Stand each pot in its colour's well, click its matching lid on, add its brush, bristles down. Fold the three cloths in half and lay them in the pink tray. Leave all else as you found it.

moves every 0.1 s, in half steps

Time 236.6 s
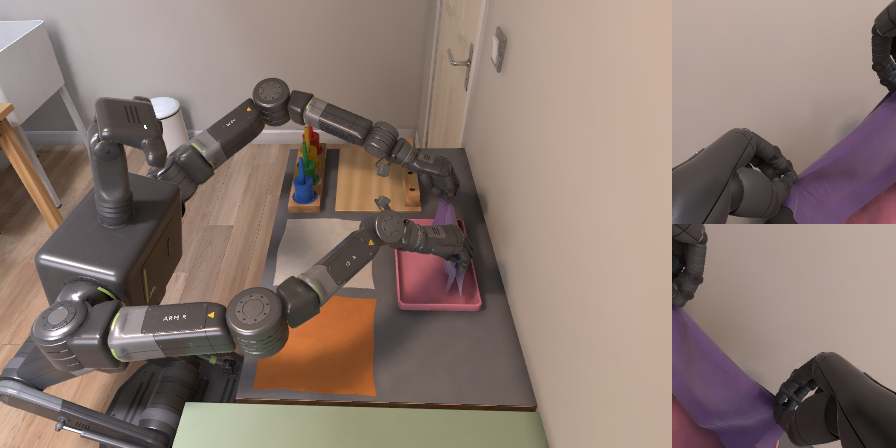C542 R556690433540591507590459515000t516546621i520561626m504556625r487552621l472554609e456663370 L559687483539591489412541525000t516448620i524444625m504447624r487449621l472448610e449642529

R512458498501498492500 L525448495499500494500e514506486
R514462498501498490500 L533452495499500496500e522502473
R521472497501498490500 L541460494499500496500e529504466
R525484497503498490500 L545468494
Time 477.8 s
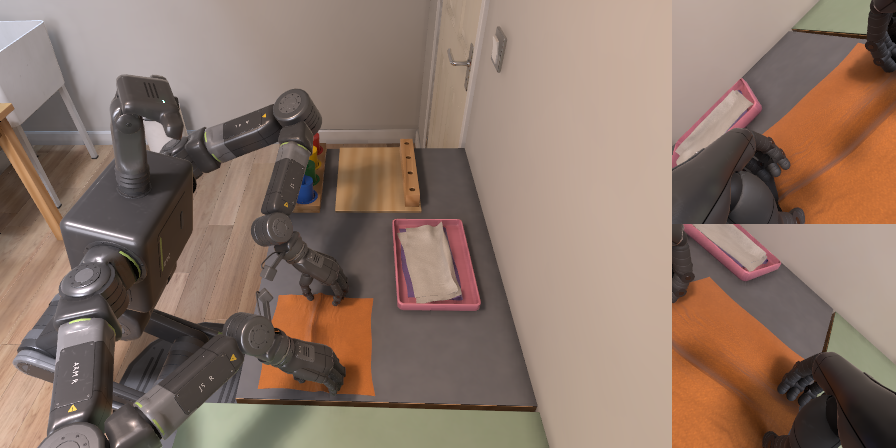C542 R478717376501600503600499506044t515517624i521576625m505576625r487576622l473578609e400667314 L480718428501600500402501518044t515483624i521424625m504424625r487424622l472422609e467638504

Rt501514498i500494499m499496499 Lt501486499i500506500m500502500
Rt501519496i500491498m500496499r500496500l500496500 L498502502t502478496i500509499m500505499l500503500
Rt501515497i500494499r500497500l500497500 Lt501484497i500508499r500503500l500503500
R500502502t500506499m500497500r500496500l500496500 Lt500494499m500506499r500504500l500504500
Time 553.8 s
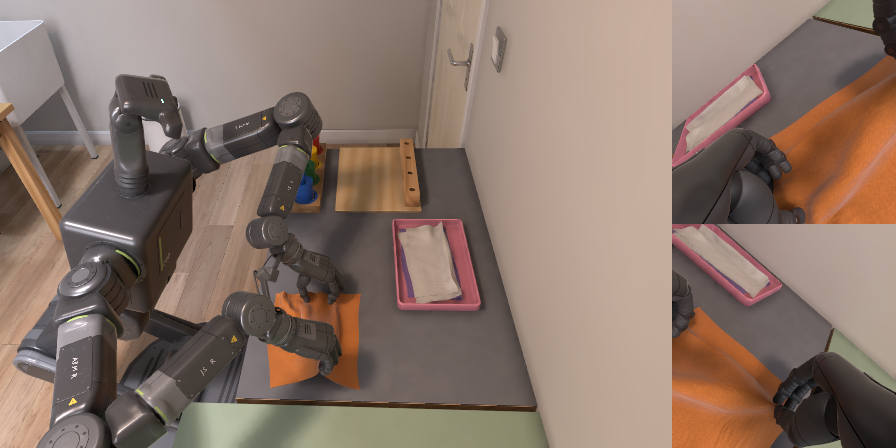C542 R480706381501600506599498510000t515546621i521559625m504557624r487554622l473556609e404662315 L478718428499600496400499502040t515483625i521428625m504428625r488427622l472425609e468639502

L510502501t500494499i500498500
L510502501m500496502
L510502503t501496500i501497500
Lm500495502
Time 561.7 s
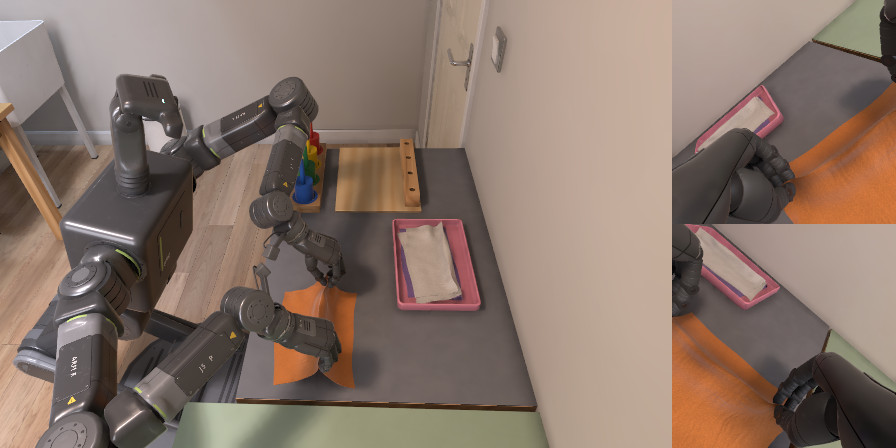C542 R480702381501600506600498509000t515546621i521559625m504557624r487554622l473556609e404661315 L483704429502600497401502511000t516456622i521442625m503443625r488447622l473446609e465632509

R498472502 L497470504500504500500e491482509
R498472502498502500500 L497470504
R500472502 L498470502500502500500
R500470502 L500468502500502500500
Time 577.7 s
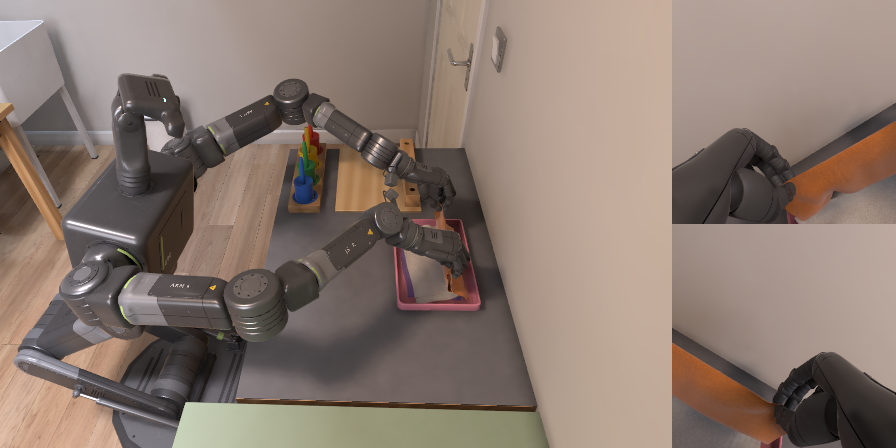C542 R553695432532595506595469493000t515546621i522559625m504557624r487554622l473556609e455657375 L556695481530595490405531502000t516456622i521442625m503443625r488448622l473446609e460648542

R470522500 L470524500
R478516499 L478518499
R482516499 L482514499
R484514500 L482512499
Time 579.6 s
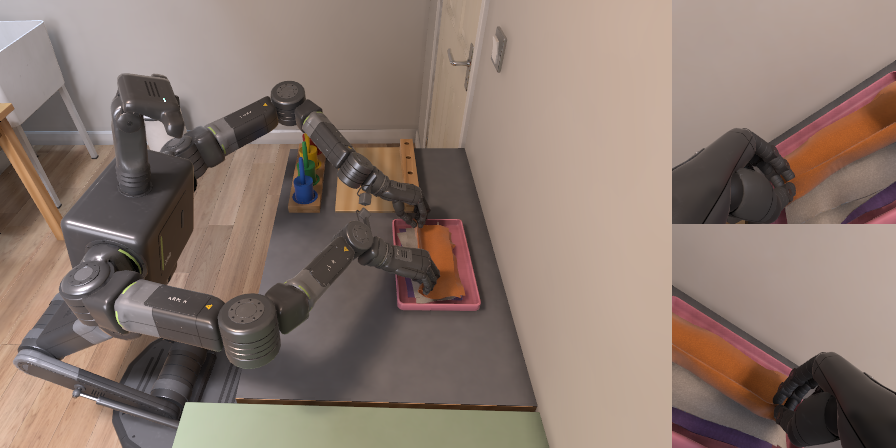C542 R538709432532595506595469493000t515546621i522559625m504557624r487554622l473556609e453662366 L541709482530595490405531502000t516456622i521442625m503443625r488448622l473446609e456654550

R486512500 L488512500
L492506499
hold
hold
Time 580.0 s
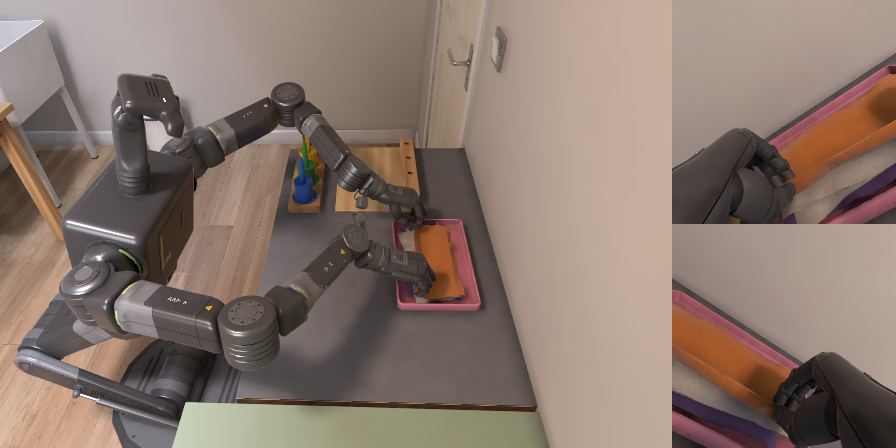C542 R536711433532595506595469493000t515546621i522559625m504557624r487554622l473556609e453662365 L539711482530595490405530502000t516456622i521442625m503443625r488448622l473446609e456655551

hold
hold
R496500497501500504500 L496498497502500502500
R496502499501500508500m500494498 L494502497501500506500
R496502497501500506500t502515493i499487495m500495498r500501500l500501500 L496500499501500506500t502483492i499514495m501507497r500499500l500498500
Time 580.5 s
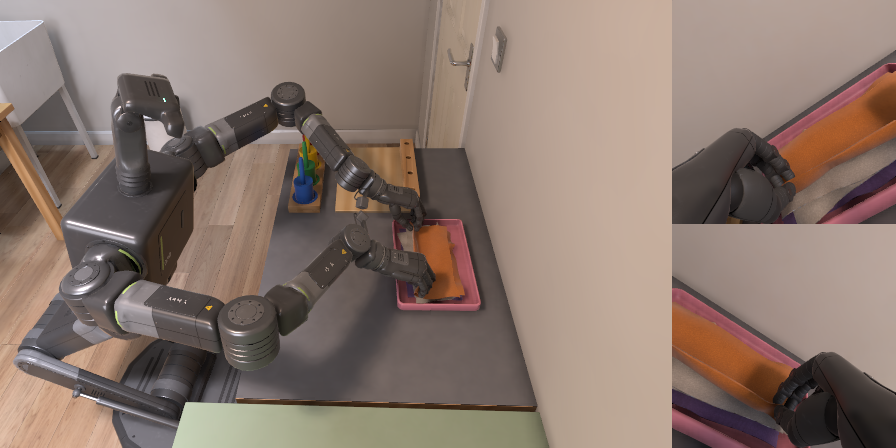C542 R536712433529596507596472493000t515546621i522559625m504557624r487554622l473556609e453662365 L538712482528596491404528503000t516456622i521442625m503443625r488448622l473446609e456655550

R496498499499500504500t501499500i499496499m500501500r500505500l500505500 L498498500499500504500t500498499i500505498m501501499r500495500l500495500
Rt500488503i499501500m500504501r500507500l500506500 L498498500499500504500t499510502i500498500m501496500r500490500l500492500
R498496500502500502500t500487503i499502500l500506500 Lt499510502i501499500m500497500r500494499l500494500
R498498498501500504500t500483503i500507501m500506501r500506500l500507500 L496496497500500502500t499515502i500493500m500493500r500492500l500491500
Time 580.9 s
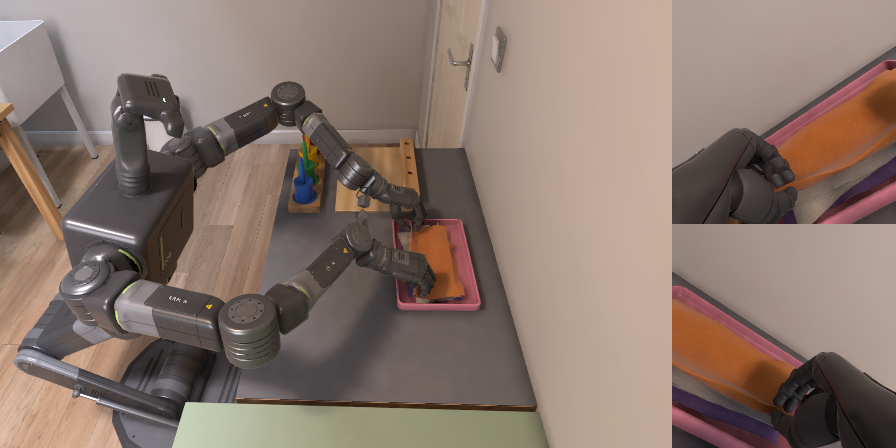C542 R536712433526596507596474493007t515537624i521559625m504560625r487560622l473561609e453662366 L538712482525596491403526503007t515463624i521441625m504440625r488440622l473439609e456654550

R496498497t500494501i500503501m500502501r500502500l500503500 L496496497501500504500t500506501i500497500m500498500r500497500l500496500
R492494499499500504500t500493500i500506500m500506500r500506500l500507500 L494492499501500506500t500507500i500493500m500494500r500493500l500493500
R490488499501500508500t500499500i500501500m500502500r500502500l500502500 L490488499501500508500t500502500i500497500m500498500r500497500l500498500
R488480498501500508500t500494500i500506500m500507500r500507500l500507500 L488482498499500506500t500507500i500493500m500493500r500493500l500493500
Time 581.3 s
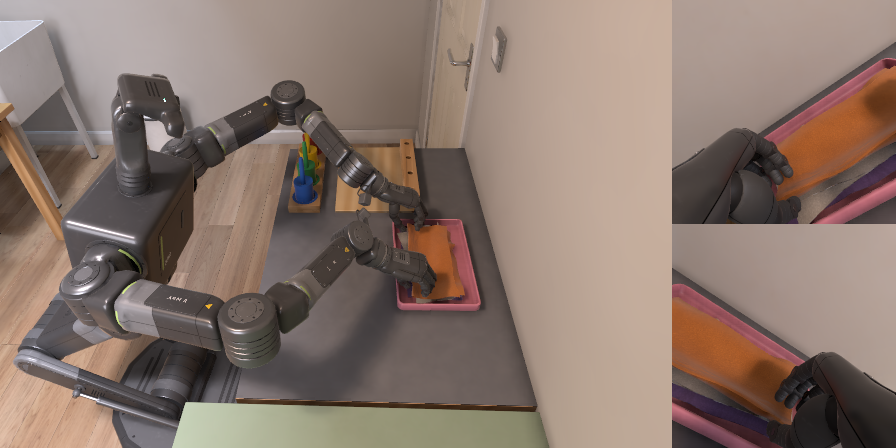C542 R535712433523597507597477493022t515528625i521565625m504565625r487565622l473568609e453661366 L537712482522597491403522503021t515471624i521435625m504435625r488435622l473433610e456653550

R488476498t500499500i500502500m500502500r500502500l500502500 L488474498499500504500t500502500i500498500m500497500r500498500l500498500
R492468499500500502500t500494500i500507500m500506500r500507500l500506500 L490468501t500507500i500493500m500493500r500493500l500493500e496482499
R494458499t500499500i500501500m500501500r500501500l500501500 L494458499t500502500i500498500m500498500r500498500l500498500e496478497
R496444499t500494500i500506500m500506500r500506500l500506500 L498444500t500507500i500493500m500493500r500493500l500493500e497474495
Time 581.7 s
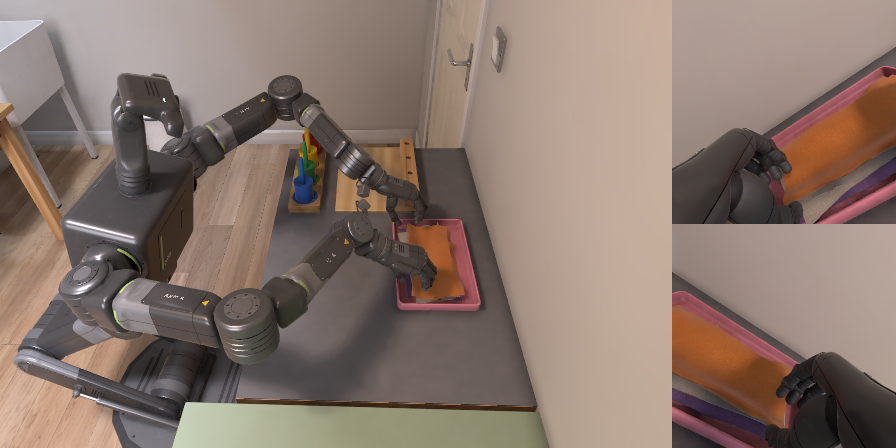C542 R533705433520598507598480493032t515524625i521571626m504571625r487571622l473573609e453657366 L536705482519598491402520503034t515478624i521429625m504429625r488428622l472426610e455649550

R496440497t500494500i500506500m500506500r500505500l500506500e497468504 L498438498
R498456498 L498456498
hold
hold
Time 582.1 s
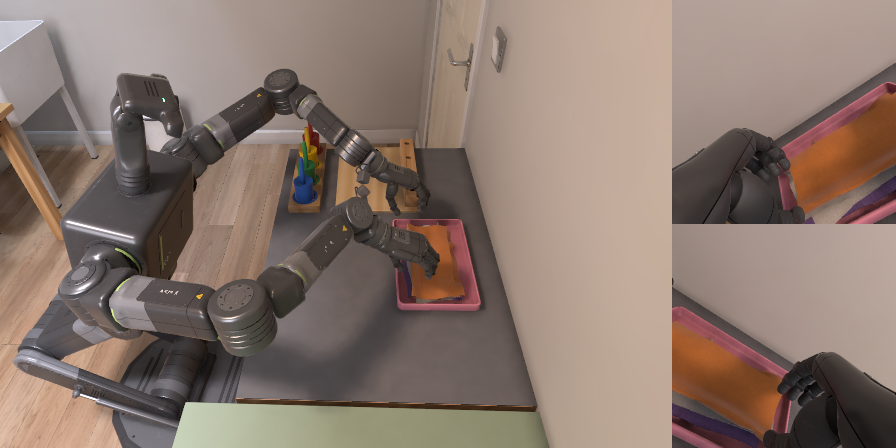C542 R533697433520598507598481493043t515518625i521576626m504576625r487576622l472579609e452653366 L535696482519598491402520502043t515482624i521424625m504424625r487423622l472422610e454645550

hold
hold
hold
R491486493t500497500i500503500m500503500r500503500l500503500 L492488497502502500500t500503500i500498500m500498500r500498500l500497500
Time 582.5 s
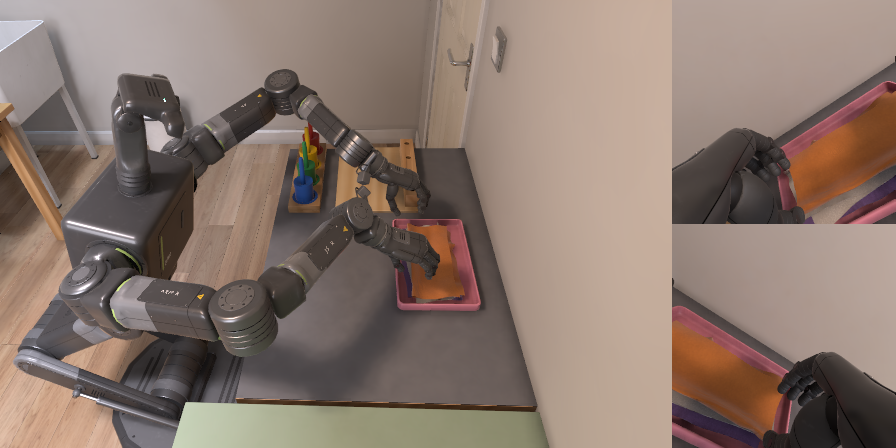C542 R533697433520598507598481493044t515518625i521577626m504577625r487576622l472579609e452653366 L536697482519598491402520503044t515482624i521424625m504424625r487423622l472422610e454645550

R486474488t500498500i500501500m500501500r500502500l500501500 L488478496
R478458481498498502500t500493500i500506500m500506500r500507500l500505500 L483466492502502502500t500507500i500493500m500493500r500493500l500494500
R471450476t500498500i500501500m500501500r500502500l500501500 L477458489502504502500t500502500i500498500m500498500r500498500l500498500
R464448471498498502500t500494500i500506500m500506500r500506499l500506500 L473454488504506501500t500506500i500494500m500494500r500494500l500494500
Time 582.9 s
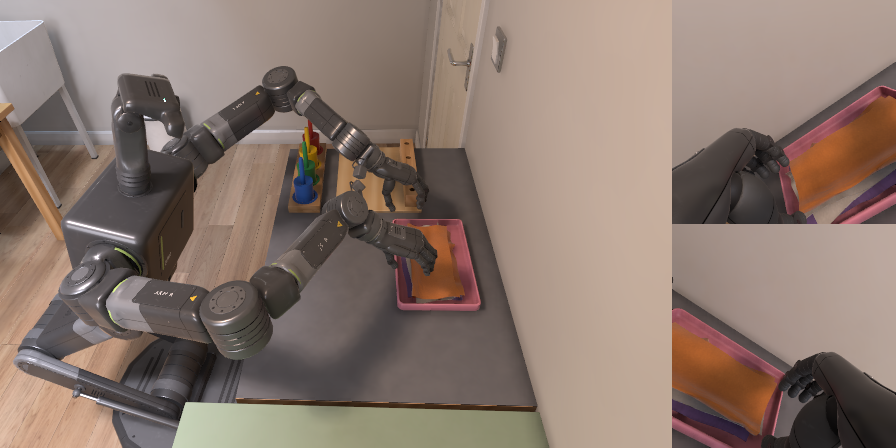C542 R529690430519598506598481494053t515513625i521581626m504581626r487582622l472583610e450649362 L533691481518598492402518505054t515487624i521419625m504419625r487418622l472416610e453643550

R460452466495500503500t500498500i500502500m500502500r500502499l500502500 L469456488504504501500t500502500i500498500m500498500r500498500l500498500
R455458461t500493500i500507500m500507500r500507500l500507499e475472464 L468460485504504503500t500507500i500493500m500493500r500493500l501496499
R453466459498500502500t500498500i500502500m500502500r500502500l500502500 L466464483504504503500t501502500i500498500m500498500r500498500l500499499
R450474455498500502500t500493500i500506500m500506500r500506500l501503499 L460466480t501507500i500494500m500494500r500494500l500496499
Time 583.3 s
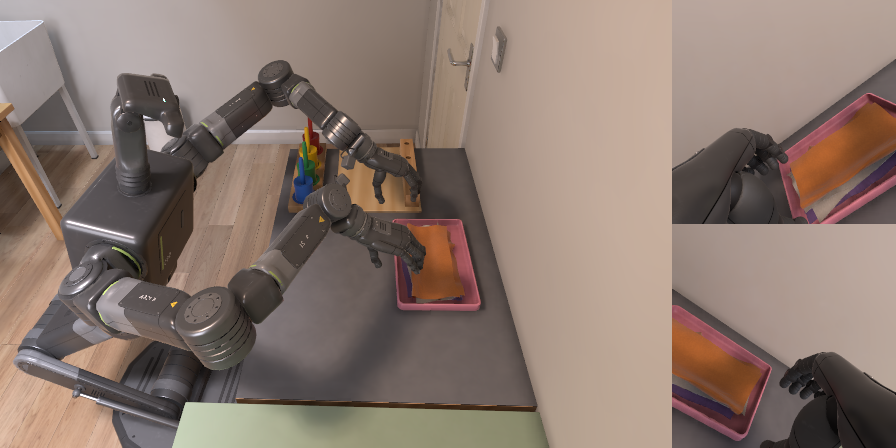C542 R520681422518598504598482494063t515508625i521586626m504586626r487587622l472590609e444644353 L526683478517598494402517509064t515493624i521413625m504413625r487413622l473412609e451639551

R446480454497500504500t500497500i500503500m500503500r500502500l500502499 L456472480502504500500t500502500i500498500m500498500r500498500l501500500
R444482450t500492500i500508500m500508500r500508500l500507497 L454476479504504503500t500507500i500493500m500493500r500493500l501496499e492480497
R444482452498500502500t500496500i500503500m500503500r500503500l500503499 L452478479t500502500i500498500m500498500r500498500l500496499e493476493
R444482452497500504500t500492500i500507500m500507500r500508500l500505498 L451478477504502503500t500507500i500493500m500493500r500493500l499493497
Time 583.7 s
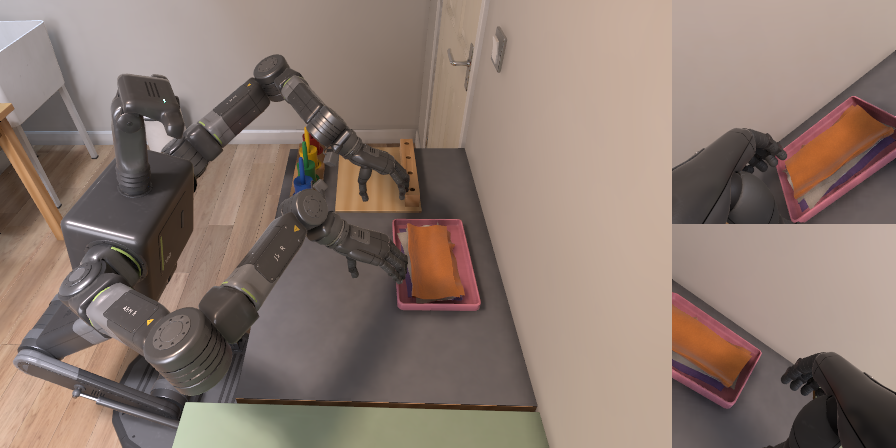C542 R510678413517599503598483494075t515502625i521592626m504592626r487593622l472593607e437642342 L518678475516599495402516511074t515497625i521408625m504408625r487408622l473409608e449635550

R446482452t500496500i500504500m500504500r500504500l500502499 L453480477t500503500i500498500m500498500r500498500l499497499
R444486452497500504500t500492499i500508499m500509499r500508500l500506497e456494455 L452482479502502500500t500508500i500493500m500493500r500493500l500494497
R446484452t500496500i500504500m500504500r500504500e453492459 L452482479504502501500t500503500i500497500m500497500r500497499l500496498e497486495
R450482457498500502500t501493499i500507499m500508500r501507500l500507497 L454482479504502503500t500507499i500494500m500492500r500492499l500493496e499486490
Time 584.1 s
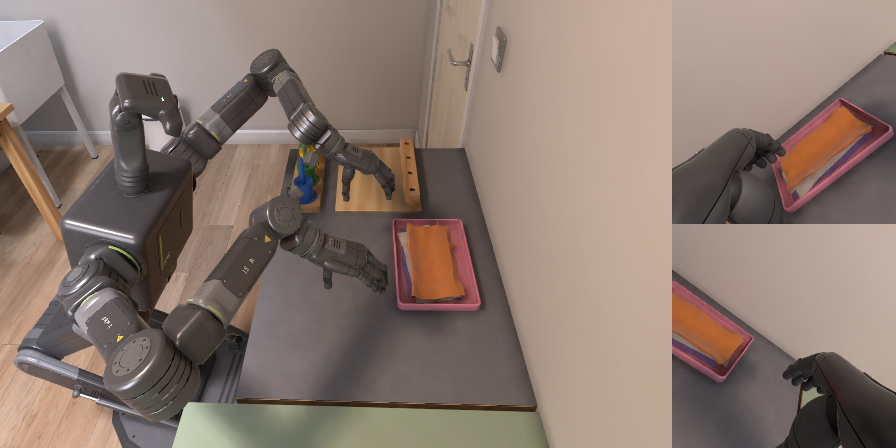C542 R499674403515599501599485495090t515494624i521600625m504600625r487600622l472598605e427641333 L508674470515599497402516512087t515505625i521402625m504403625r487402622l473404607e448631549

R457488462t501498500i500502500m500502500r500502500l500502499 L460488482t500503500i500497500m500496500r500496500l499495498e497484490
R468488471498500502500t500496499i500503499m500505500r500505500l500503498 L471486488502502500500t500506499i500494499m500493500r500493500l499494497
R476492483l500502499 L479492493l499494497
R487494492 L488494496t500503499
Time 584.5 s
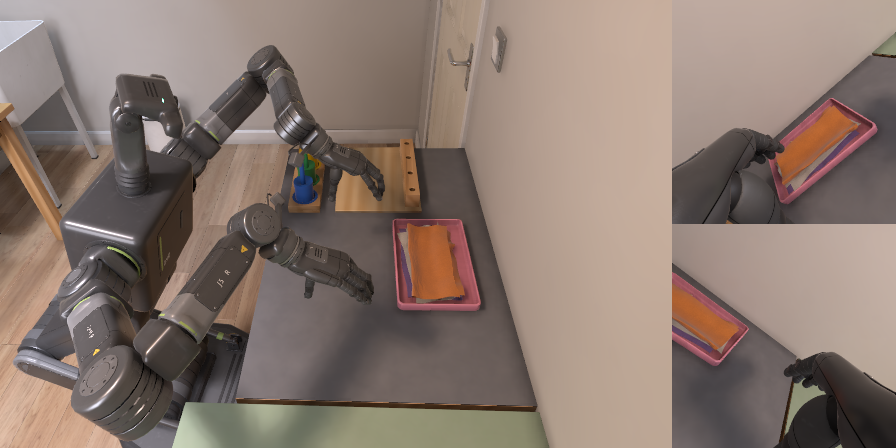C542 R490672395514599500599486495096t515489623i521605625m504606626r487607622l472604602e420641327 L500672467514599498402515514096t515511623i521395624m504395625r487394622l472398603e447628548

L496496499500500502500
hold
hold
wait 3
R500498502
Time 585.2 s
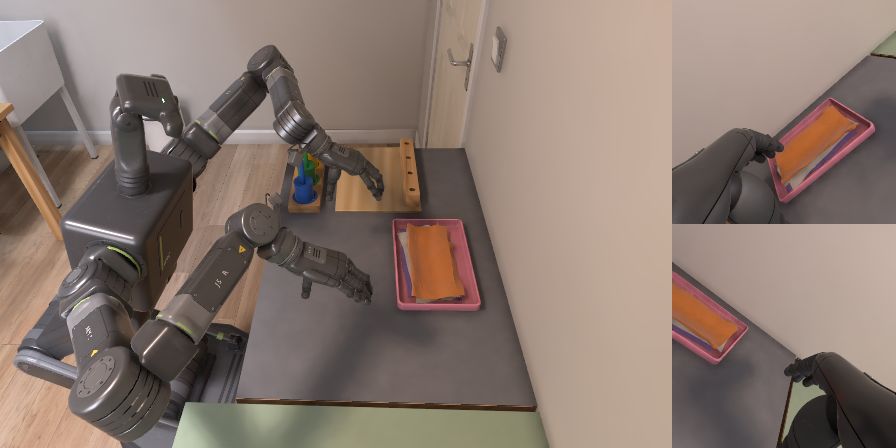C542 R490672394514599500599486495096t515488623i521605624m504606626r487607622l472604602e420641327 L500672466514599498402514514096t515512623i521394624m504394625r487393622l472396602e447628548

hold
hold
hold
L498498502
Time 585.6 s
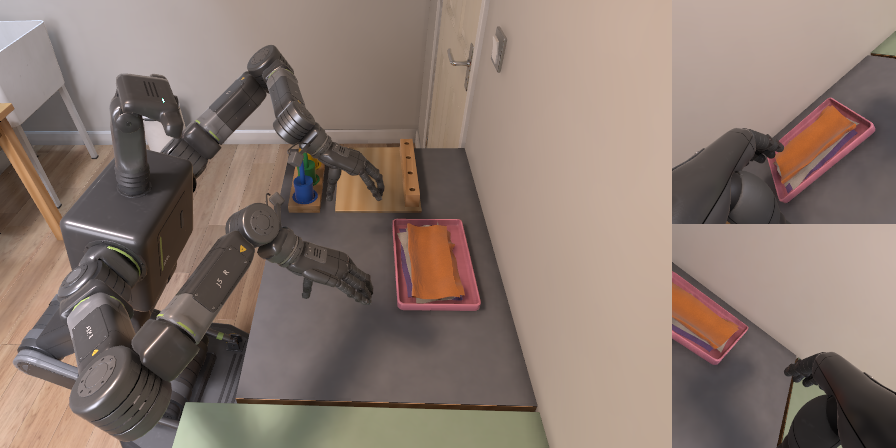C542 R490672394514599500599486495096t515488623i521605624m504606626r487607622l472604602e420641327 L500672466514599498402514514096t515512623i521394624m504394625r487393622l472396602e447628548

hold
hold
hold
hold
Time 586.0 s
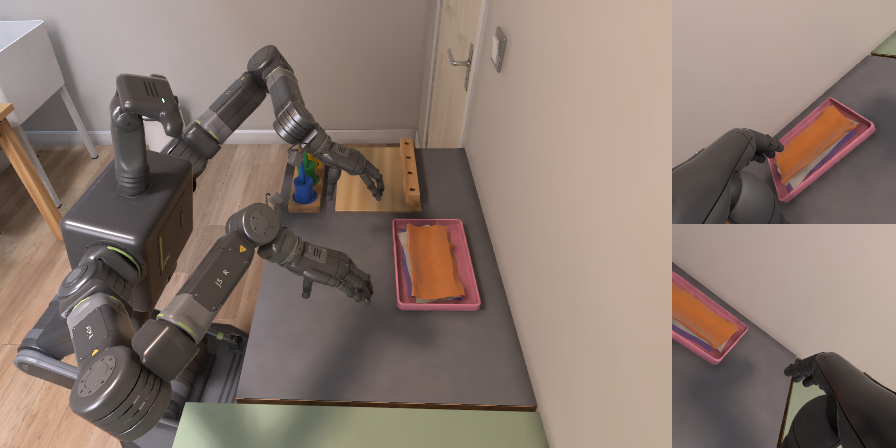C542 R490672395514599500599486495096t515488623i521605624m504606626r487607622l472604602e420641327 L500672467514599498402514514096t515512623i521394624m504394625r487393622l472396602e447628548

hold
hold
hold
hold
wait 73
done
